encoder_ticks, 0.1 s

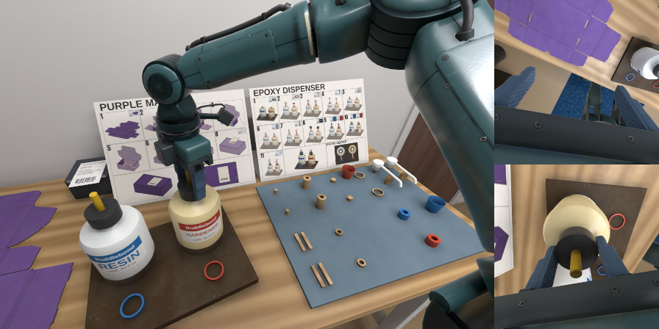R joints 123 11 -121 87 125 -71 127, 468 -30 185, 0 1 -100, -91 -41 0, 53. L joints -19 131 35 70 125 -111 15, 412 442 423, 0 0 -100, 16 -99 0, 110. Torso joints 344. Base. Head -19 36. Camera 112 -28 487, 76 -26 -59, -32 -95 0
3446,2179,668,3042,3476,1239,3489,53,1831,3542,2448,2841,3469,789,2222,110,344,0,0,2048,1834,2463

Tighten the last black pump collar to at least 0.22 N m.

3447,2179,667,3043,3477,1239,3495,64,1831,3542,2448,2841,3469,789,2222,110,344,0,0,2048,1836,2463
